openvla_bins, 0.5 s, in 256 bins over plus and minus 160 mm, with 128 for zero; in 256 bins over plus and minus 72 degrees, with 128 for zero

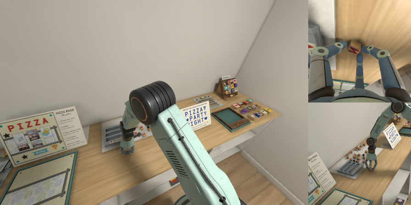R -186 339 717, -15 82 55, 17 57 -80, 32, tips 0 -43 147, 12 7 146, -12 7 146. Base. Camera 736, 0 -79 -62

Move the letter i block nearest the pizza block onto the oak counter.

130 100 117 127 137 135 57 128 128 128 128 128 128 128 128 128 128 128 128
